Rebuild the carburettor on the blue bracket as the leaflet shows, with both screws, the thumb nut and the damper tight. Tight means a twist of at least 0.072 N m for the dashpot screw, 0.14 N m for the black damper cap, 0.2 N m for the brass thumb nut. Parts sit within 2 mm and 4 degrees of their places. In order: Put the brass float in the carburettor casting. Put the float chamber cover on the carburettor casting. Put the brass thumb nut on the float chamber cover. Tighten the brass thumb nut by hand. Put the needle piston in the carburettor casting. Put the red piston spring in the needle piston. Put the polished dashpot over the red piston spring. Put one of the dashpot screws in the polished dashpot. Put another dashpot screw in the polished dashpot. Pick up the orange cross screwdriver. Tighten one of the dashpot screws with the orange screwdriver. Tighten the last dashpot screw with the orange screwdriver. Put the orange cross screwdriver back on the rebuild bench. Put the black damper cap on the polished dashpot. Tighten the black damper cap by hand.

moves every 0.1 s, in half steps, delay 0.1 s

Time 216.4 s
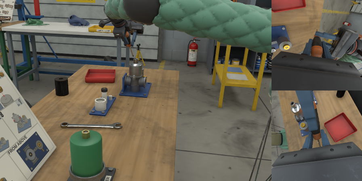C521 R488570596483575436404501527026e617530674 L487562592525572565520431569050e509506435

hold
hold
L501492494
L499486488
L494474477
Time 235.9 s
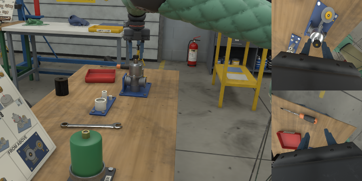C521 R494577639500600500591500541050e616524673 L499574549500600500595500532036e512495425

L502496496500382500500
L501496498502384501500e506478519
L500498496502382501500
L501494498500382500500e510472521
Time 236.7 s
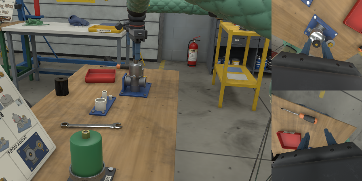C521 R493577639500600500591500541050e616524673 L499574549500600499455501589036e517480430

L502496496502390501500e511474526
L502498496502408501500
L501496498500438500500
L501496498500470500500
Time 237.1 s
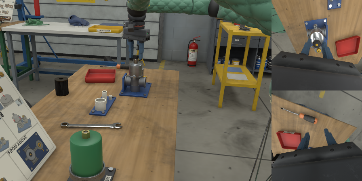C521 R494577639500600500591500541050e616524673 L499574549500600500407500537036e521473432

hold
hold
L502498496500500500464
hold
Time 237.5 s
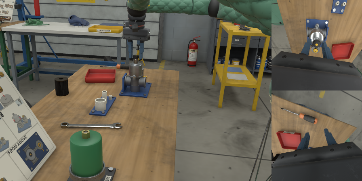C521 R493577639500600500591500541050e616524673 L499574549500600500404500530036e521473432

hold
hold
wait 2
L502496496500526500500e491520509
L502496496500556500500
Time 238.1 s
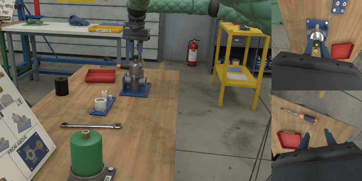C521 R493577639500600500591500541050e616524673 L499574549500600499405500531025e521474432

L502496496500586500500e479544498
L502496496500606500500
L502496496500614500500e475554496
L501496498501618498500e478552500
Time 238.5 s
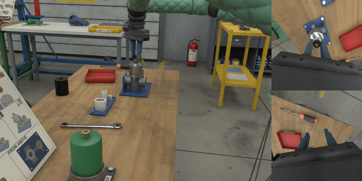C521 R493577639500600500591500541050e616524673 L499574549500600499435500576025e518479430

L501496498501618498500
L501496498500618500500e479552501
L502496496500618500500
L502496496500616500500e484544505
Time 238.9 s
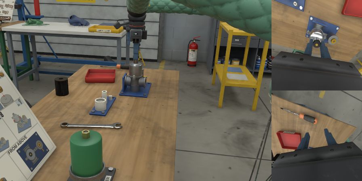C521 R493577639500600500591500541050e616524673 L499574549500600500525500597025e514490426

L502496496498618499500
L502496496498612499500e486540509
L502496496500612500500
L502496496500614500500e488536510
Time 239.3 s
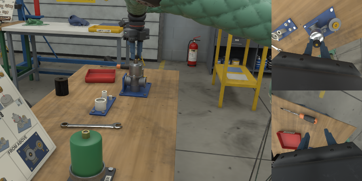C521 R493577639500600500591500541050e616524673 L499574549500600500583500555025e512495425

L502496496498614499500
L501496498500612500500e490532511
L501496498500614500500
L502496496500614500500e490534511
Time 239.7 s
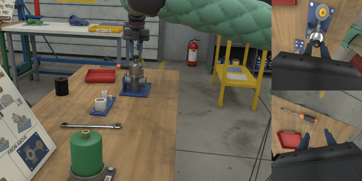C521 R493577639500600500591500541050e616524673 L499574549500600500594500466025e510502424

L502496496500610500500
L502496496498614499500e492530512
L502496496498612499500
L502496496500614500500e494528512
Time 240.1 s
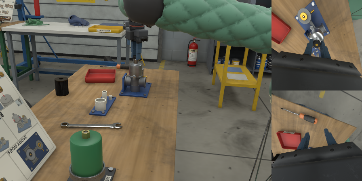C521 R493577639500600500591500541050e616524673 L499574549500600500540500409025e509507423

L502496496500612500500
L502496496498612499500e494526512
L502496496498614499500
L502496496500612500500e494524511
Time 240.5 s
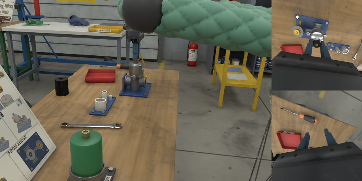C521 R493577639500600500591500541050e616524673 L499575549500600500461500408025e508511423

L502496496500606500500
L502496496500590500500e496518512
L502496496500568500500
L502496496500534500500
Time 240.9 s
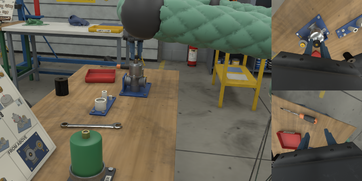C521 R493577639500600500591500541050e616524673 L499575549500600500411500455025e508514422

hold
hold
L502496496500500500512
hold
hold
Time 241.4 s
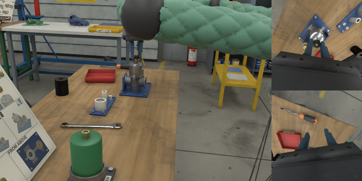C521 R493577639500600500591500541050e616524673 L499575549500600500407500464025e508514422

hold
L503498499
L503498499500480500500
L501498498500454500500
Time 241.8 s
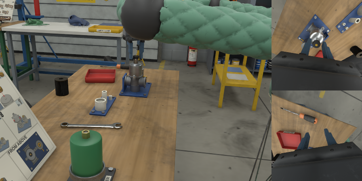C521 R493577639500600500591500541050e616524673 L499575549500600500407500463037e508514422

L501496498500426500500e500494513
L501496498500404500500
L504496497499392502500e501488516
L502498496500388500500
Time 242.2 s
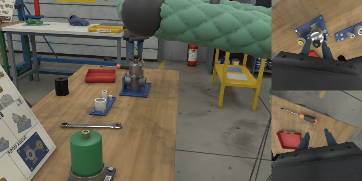C521 R493577639500600500591500541050e616524673 L498574549500600500435500424037e508512423

L501496498502388501500e502488510
L499498497500386500500
L501496498500390500500e502486514
L504498497500388500500
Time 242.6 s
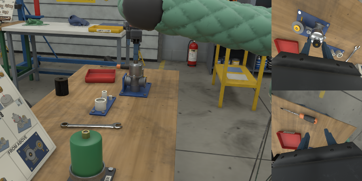C521 R493577639500600500591500541050e616524673 L498575549500600500520500402037e509507423

L502496496499388502500e502486514
L502496496500388500500
L501496498500388500500e503484515
L501498498500388500500
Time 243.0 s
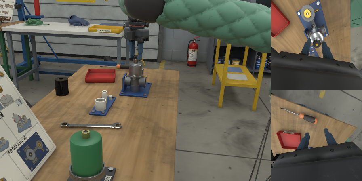C521 R494577639500600500591500541050e616524673 L499575549500600500586500448037e510502424

L501496498499390502500e503482515
L502496496502390501500
L504494497502388501500e503482515
L502498496500388500500
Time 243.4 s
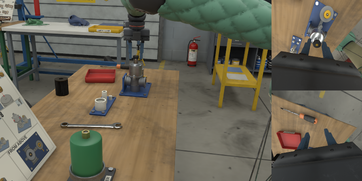C521 R493577639500600500591500541050e616524673 L498574549500600500597500526037e511497424

L503496499500386500500e506478519
L501498498500388500500
L501496498500384500500e507476522
L502496496500382500500
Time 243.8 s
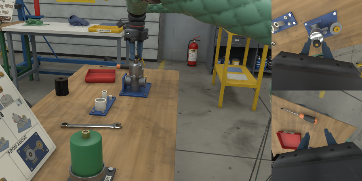C521 R494577639500600500591500541050e616524673 L499575549500600499547500588037e514490426

L502496496502380501500e509474522
L501498498501384503500
L501496498500384500500e511472526
L502496496500384500500
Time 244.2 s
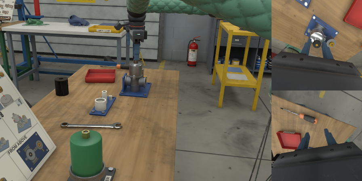C521 R494577639500600500591500541050e616524673 L499575549500600500464500593037e517482429

L502496496502382501500e511472526
L502496496502402501500
L501496498500424500500e507484526
L501498498500458500500
